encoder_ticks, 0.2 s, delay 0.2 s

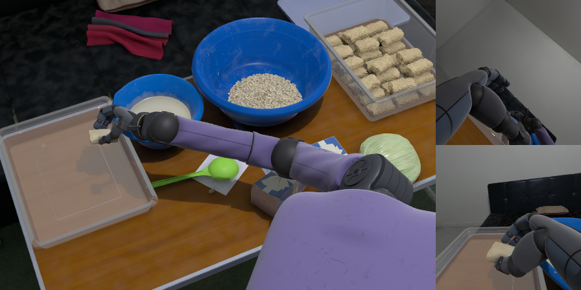R joints 51 33 -26 78 11 -51 95, 737 -365 141, 65 36 -67, 54 -84 8, 25, tips 17 17 106, 26 58 106, 7 58 106. L joints 41 53 -49 123 51 5 88, 477 102 279, -4 -99 10, -97 2 -23, 83, tips 17 11 104, 26 -92 107, 7 -92 107. Torso joints 228. Camera 113 491 1342, 22 -59 -78, -94 -35 0
2623,2426,1751,2931,2169,1466,3128,25,17,17,106,26,58,106,7,58,106,2510,2647,1490,3443,2624,2108,3048,83,17,11,104,26,-92,107,7,-92,107,228

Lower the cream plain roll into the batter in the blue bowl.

2621,2431,1763,2940,2162,1448,3138,22,17,19,105,26,56,106,7,57,106,2510,2647,1490,3444,2624,2107,3047,83,17,11,104,26,-92,107,7,-92,107,228
